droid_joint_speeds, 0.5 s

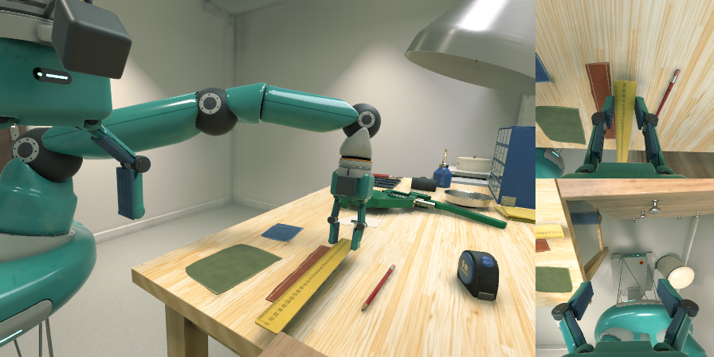R joints -39 47 70 -16 77 44, 479 83 985, 0 0 -100, 0 -100 0, 96. L joints 32 56 33 -9 85 -122, 553 521 852, 0 -16 -99, 100 0 0, 32. Torso joints 483. Camera 711 20 1068, -56 80 -19, 82 58 3

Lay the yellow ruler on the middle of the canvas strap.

[0.00, 0.00, 0.00, 0.00, 0.00, 0.00, 0.00, 0.22, -0.16, 0.30, 0.03, -0.19, -0.11, 1.00, 0.000]
